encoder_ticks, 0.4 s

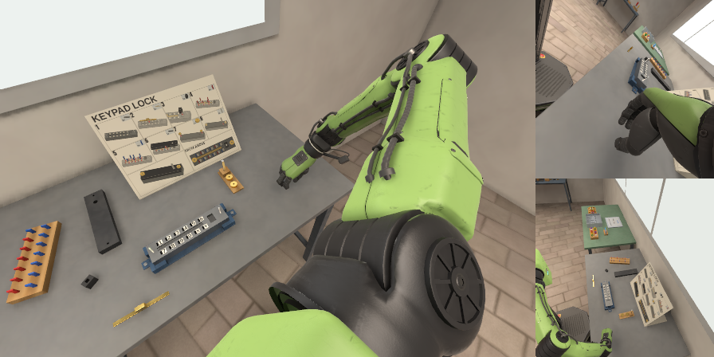R joints -58 106 87 37 35, 373 -445 59, 20 -5 -98, 25 97 0, 24, tips 15 28 124, 23 66 126, 6 66 125, -10 40 66. Torso joints 770. Base. Head -46 52. Camera 103 -55 669, 43 -45 -78, -72 -70 0
1387,3250,3037,2471,2452,24,15,28,124,23,66,126,6,66,125,-10,40,66,770,0,0,2048,1527,2635

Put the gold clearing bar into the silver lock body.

1388,3250,3038,2471,2452,24,15,27,124,23,66,126,6,66,125,-10,40,66,770,10,0,2087,1527,2635
